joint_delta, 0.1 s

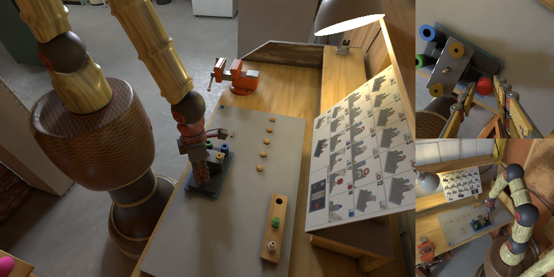R joints 52 12 43 102 0 24 136, 316 -359 896, 0 0 -100, -13 -99 0, 38. Torso joints 291. Base. Camera 244 -775 1522, 17 65 -74, 94 -34 -8

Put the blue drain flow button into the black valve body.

R500492496504500507500500 B500500500
